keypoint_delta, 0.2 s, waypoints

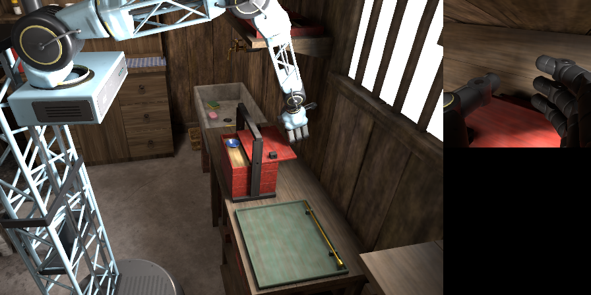R 306 720 1185, 18 88 43, 28 38 -88, 44, tips 0 -35 175, 30 32 178, 0 32 178, -30 33 178. Base. Camera 937, -1 56 83, 100 1 0

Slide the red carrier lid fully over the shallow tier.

R480500497498499503500502495t500500500i500499500m500499500r500500500 B500500500
